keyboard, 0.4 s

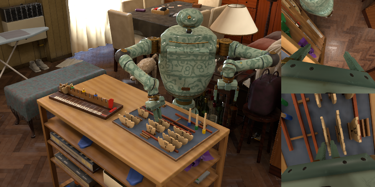R 96 963 1515, 20 96 -21, -72 0 -69, 16. L 515 921 1678, 0 100 0, 99 0 -11, 110. Base. Camera 1016, 0 47 88, 100 1 0

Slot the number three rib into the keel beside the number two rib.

R> f11
